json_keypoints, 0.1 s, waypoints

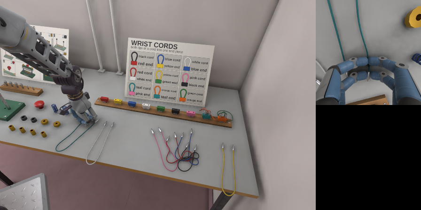R 607 389 -3, 4 2 -100, -47 88 0, 0, tips 18 -7 130, 18 6 130, -18 11 131, -18 -10 131. Camera 601 -259 622, 38 63 -67, 87 -49 3
{"arm": {"points": [602.9, 386.7, 116.9, 612.0, 379.9, -2.9, 602.6, 397.5, -3.0], "thumb": [18.3, -7.3, 129.7], "index": [18.4, 6.5, 129.6], "middle": [-18.4, 10.6, 130.8], "ring": [-18.4, -10.5, 130.9]}}

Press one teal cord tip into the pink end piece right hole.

{"arm": {"points": [602.6, 386.5, 113.4, 612.0, 379.6, -6.5, 602.5, 397.2, -6.6], "thumb": [18.3, -7.0, 129.3], "index": [18.4, 4.2, 130.3], "middle": [-18.4, 7.9, 129.9], "ring": [-18.4, -7.7, 130.0]}}
